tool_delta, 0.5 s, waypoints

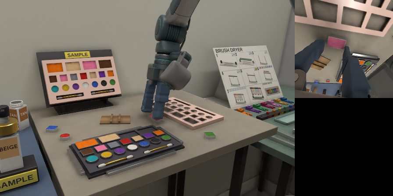R 35 263 659, -13 97 -21, 49 -12 -86, 53. Base. Camera 291, 1 31 95, 100 -2 0

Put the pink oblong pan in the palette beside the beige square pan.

R502498506500501500490 B500500500
